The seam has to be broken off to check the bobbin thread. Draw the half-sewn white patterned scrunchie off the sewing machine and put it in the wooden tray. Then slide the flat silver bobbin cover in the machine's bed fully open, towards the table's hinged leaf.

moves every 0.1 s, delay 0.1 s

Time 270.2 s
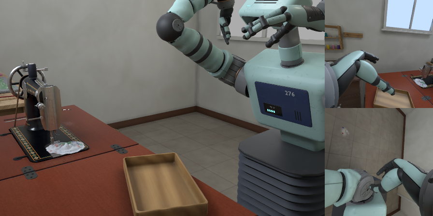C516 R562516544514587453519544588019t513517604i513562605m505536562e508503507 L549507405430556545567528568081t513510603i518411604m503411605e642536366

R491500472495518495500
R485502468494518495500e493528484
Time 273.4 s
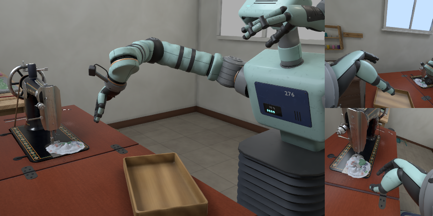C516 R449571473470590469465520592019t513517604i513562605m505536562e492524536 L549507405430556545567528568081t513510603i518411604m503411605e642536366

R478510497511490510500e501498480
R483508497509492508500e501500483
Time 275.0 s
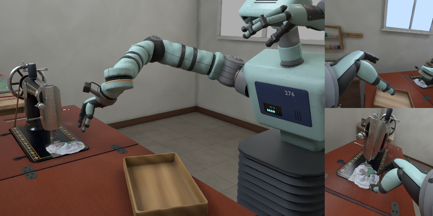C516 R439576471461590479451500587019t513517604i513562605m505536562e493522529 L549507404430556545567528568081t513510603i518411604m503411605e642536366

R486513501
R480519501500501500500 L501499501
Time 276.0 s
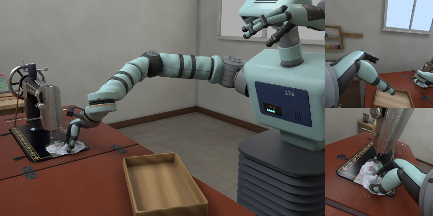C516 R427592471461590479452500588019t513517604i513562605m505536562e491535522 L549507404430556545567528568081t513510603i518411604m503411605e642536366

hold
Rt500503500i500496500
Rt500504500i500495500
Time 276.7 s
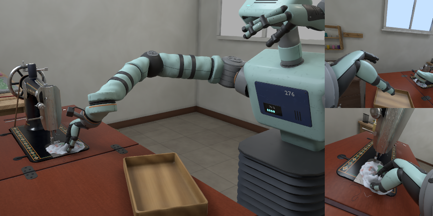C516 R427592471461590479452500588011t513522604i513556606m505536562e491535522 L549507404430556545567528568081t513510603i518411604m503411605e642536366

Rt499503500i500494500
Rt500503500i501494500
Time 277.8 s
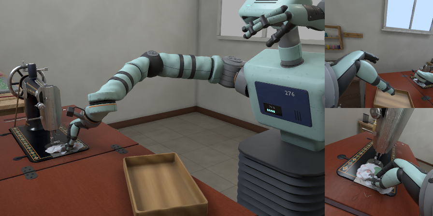C516 R427592471461590479452500588000t513530605i514542605m505536562e491535522 L549507404430556545567528568081t513510603i518411604m503411605e642536366

Rt500508499
Rt500506498i500498499
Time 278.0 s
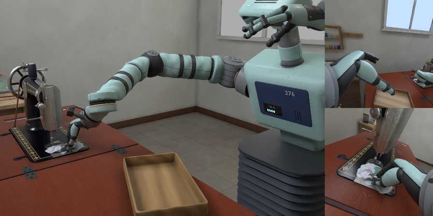C516 R427592471461590479452500588000t513531606i514543605m505536562e491535522 L549507404430556545567528568081t513510603i518411604m503411605e642536366

Rt500510497i501493498m500500498
R502498500t501511496i502491497m500500497
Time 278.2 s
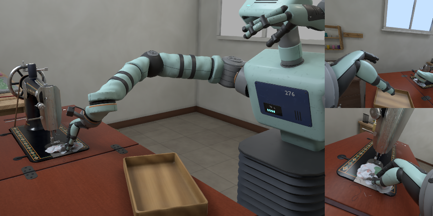C516 R427592471461590479452500588000t513532605i514544606m505536562e491535522 L549507404430556545567528568081t513510603i518411604m503411605e642536366

R507495493t500508498i501493498
R512488485m500500497
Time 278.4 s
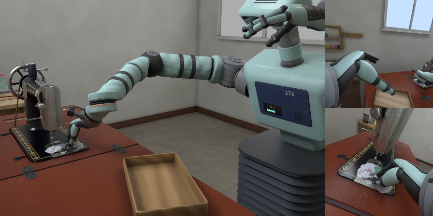C516 R428592471461590479452500588000t513533605i514544606m505536561e491535522 L549507404430556545567528568081t513510603i518411604m503411605e642536366

R516477482m500500497 L501498501
R518467482t501509497i501492497
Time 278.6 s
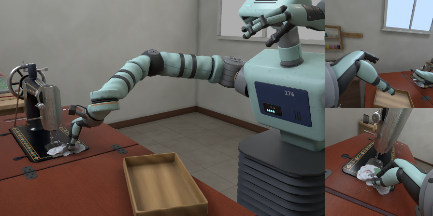C516 R431589466461590479452500588000t512533605i514544606m505536559e492533520 L549507405431556545567528568081t513510603i518411604m503411605e642536366

R518460484m500500498
R517458486t501510497
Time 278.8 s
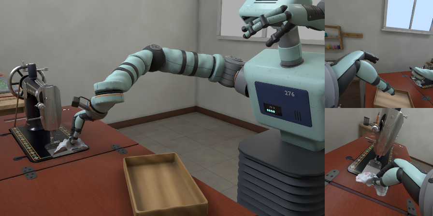C516 R435581462461590479452500588000t512533605i514545606m505536557e493529518 L549507405430556545567528568081t513510603i518411604m503411605e642536366

R514465489
R510474492i502490497m500501499
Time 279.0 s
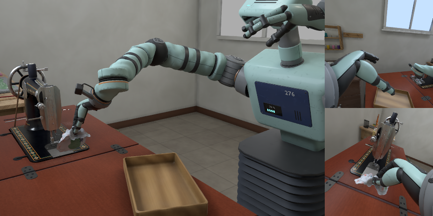C516 R438572459461590479452500588000t512533605i514545606m505536556e495524516 L549507405430556545567528568081t513510603i518411604m503411605e642536366

R506486496t501510497m500501498
R502495500
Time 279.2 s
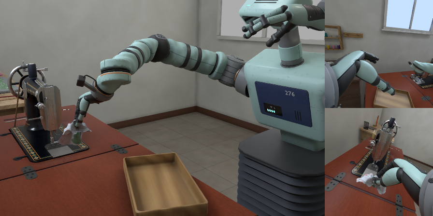C516 R440568457461590479452500588000t512533605i514545606m505537556e497520515 L549507404430556545567528568081t513510603i518411604m503411605e642536366

Ri501490496
Rt501511496i501490496m500500499
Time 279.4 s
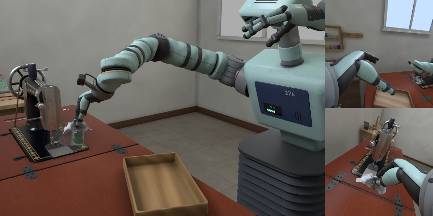C516 R440568457461590479452500588000t512533605i515544606m505537555e497520514 L549507404430556545567528568081t513510603i518411604m503411605e642536366

hold
Rt502511496i502489496
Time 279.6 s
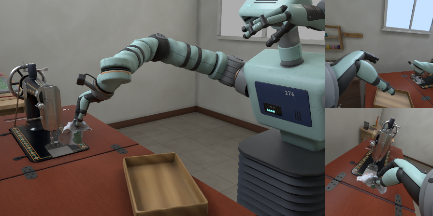C516 R440568457461590479452500588000t512533605i514545606m505537554e497520514 L549507405430556545567528568081t513510603i518411604m503411605e642536366

Ri502488496m500500499
Rt502512496
hold
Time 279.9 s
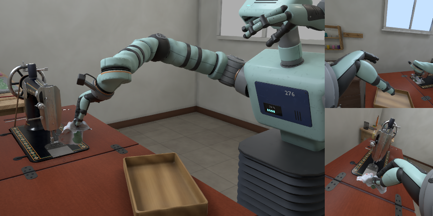C516 R440568457461590479452500588000t512533605i514544606m505537553e497520514 L549507404430556545567528568081t513510603i518411604m503411605e642536366

hold
Ri502489496
hold
Rt502514496i502488496
hold
Rt502514495
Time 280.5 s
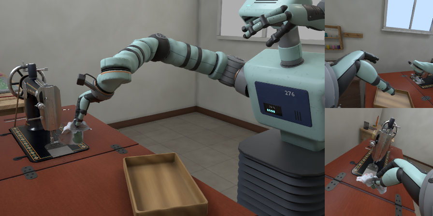C516 R440568457461590479452500588000t512533606i514543606m505537553e497520514 L549507404430556545567528568081t513510603i518411604m503411605e642536366

Rt502515495i502488495
Ri502487495
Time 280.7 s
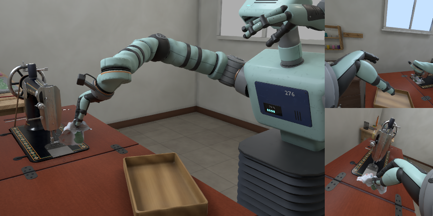C516 R440568457461590479452500588000t512533606i514543605m505537553e497520514 L549507404430556545567528568081t513510603i518411604m503411605e642536366

hold
hold
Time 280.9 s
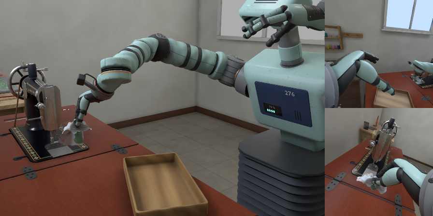C516 R440568457461590479452500588000t512532606i514543605m505537553e497520514 L549507404430556545567528568081t513510603i518411604m503411605e642536366

Rt502516495
Ri502487495
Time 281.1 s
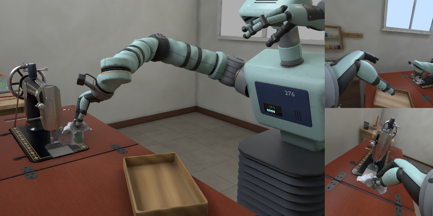C516 R440568457461590479452500588000t512532606i514543605m505537553e497520514 L549507404430556545567528568081t513510603i518411604m503411605e642536366

hold
Rt502516494
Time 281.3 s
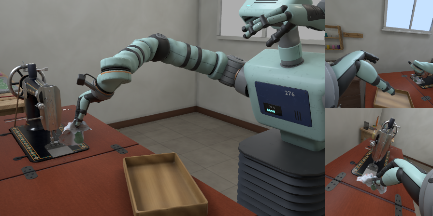C516 R440568457461590479452500588000t512532606i514543605m505537553e497520514 L549507404430556545567528568081t513510603i518411604m503411605e642536366

hold
hold
hold
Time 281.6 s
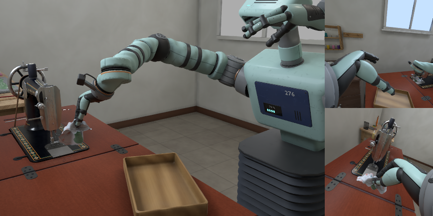C516 R440568457461590479452500588000t512532606i514543605m505537553e497520514 L549507404430556545567528568081t513510603i518411604m503411605e642536366

hold
hold
hold
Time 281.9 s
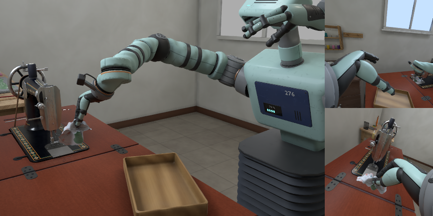C516 R440568457461590479452500588000t512532606i514543605m505537553e497520514 L549507404430556545567528568081t513510603i518411604m503411605e642536366

R511497494500498500500
R522496486500496500500
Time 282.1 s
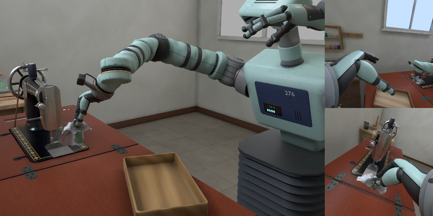C516 R440568457461590479452500588000t512532606i514543605m505537553e497520514 L549507405430556545567528568081t513510603i518411604m503411605e642536366

R531495479500493500500
R537494474500492499500
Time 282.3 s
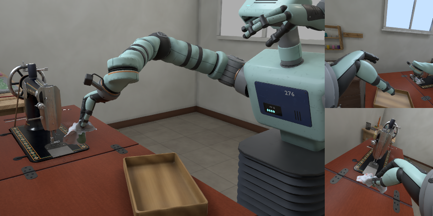C516 R446567453462590477448500586000t512532606i514543605m505537553e498518513 L549507405430556545567528568081t513510603i518411604m503411605e642536366

R540493473500491499500
R542494472500491499500
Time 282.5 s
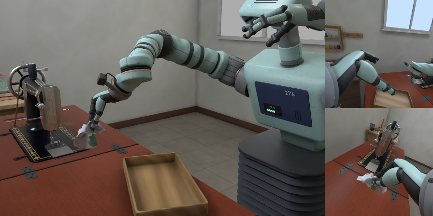C516 R455566447464590475443500582000t512532606i514543605m505537553e499517511 L549507405430556545567528568081t513510603i518411604m503411605e642536366

R542494471500491499500
R541494472500491499500
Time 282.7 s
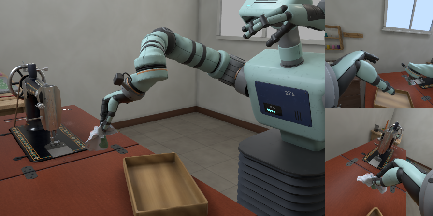C516 R464565440466590473437500578000t512532606i514543605m505537553e501515508 L549507404430556545567528568081t513510603i518411604m503411605e642536366

R540494472500491500500
R540495472500491500500
